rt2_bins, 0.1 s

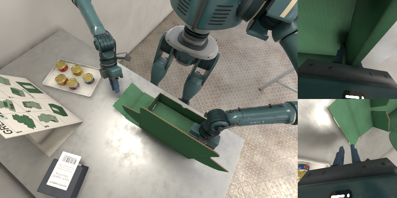R 414 -209 92, 34 31 -89, 29 86 41, 21. L 459 235 22, 32 7 -95, 8 99 10, 22. Base. Camera 646 51 670, -41 -15 -90, -47 88 6

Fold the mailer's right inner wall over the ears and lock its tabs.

0 128 122 125 128 123 142 218 128 128 128 128 128 128 204 128 128 128
